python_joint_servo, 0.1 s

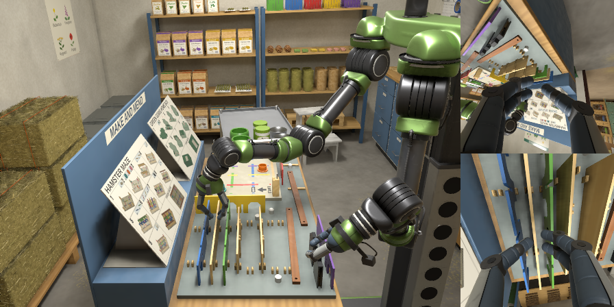R joints -32 45 59 -19 -76 -145, 665 123 1005, -10 1 -99, -99 4 10, 12, tips 0 -15 145, 12 14 147, -12 14 147. L joints 61 8 130 40 -98 -154, 405 469 1118, 46 -50 -73, 67 74 -8, 13, tips 0 15 146, 12 -14 146, -12 -15 147. Torso joints 682. Base. Camera 587 1212 1710, 1 -91 -40, -100 0 -4
right.servo_j([-0.567, 0.789, 1.038, -0.333, -1.324, -2.537])
right.gripper.move(0.012)
right.move_thumb(0.000, -0.015, 0.145)
right.move_index(0.012, 0.014, 0.147)
right.move_middle(-0.012, 0.014, 0.147)
left.servo_j([1.057, 0.147, 2.269, 0.706, -1.716, -2.692])
left.gripper.move(0.013)
left.move_thumb(0.000, 0.015, 0.146)
left.move_index(0.012, -0.014, 0.146)
left.move_middle(-0.012, -0.015, 0.147)
torso.move(0.682)
base.move(0.000, 0.000, 0.000)

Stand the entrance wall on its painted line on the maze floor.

right.servo_j([-0.565, 0.787, 1.042, -0.331, -1.325, -2.538])
right.gripper.move(0.013)
left.servo_j([1.055, 0.146, 2.272, 0.705, -1.716, -2.690])
left.move_thumb(0.000, 0.015, 0.145)
left.move_index(0.012, -0.015, 0.147)
base.move(0.001, 0.012, 0.000)
